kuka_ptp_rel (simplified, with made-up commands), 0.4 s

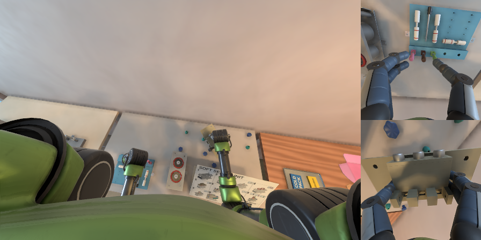R joints -12 -11 112 -21 -108 -29, 440 -187 150, 47 7 -88, 65 64 40, 95, tips 0 -56 145, 12 56 147, -12 56 147. L joints 2 -43 137 -40 -92 -94, 197 296 188, 0 0 -100, 0 100 0, 48, tips 0 33 145, 12 -32 146, -12 -32 147. Torso joints 788. Base. Camera 98 11 972, 50 8 -86, 16 -99 0

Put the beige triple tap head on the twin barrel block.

R: PTP_REL {A1 -7.19, A2 -0.67, A3 2.05, A4 -7.21, A5 -0.11, A6 -10.14}
R: GRIP(79.6)
L: PTP_REL {A1 0.00, A2 0.10, A3 -0.08, A4 0.00, A5 -0.02, A6 -0.01}
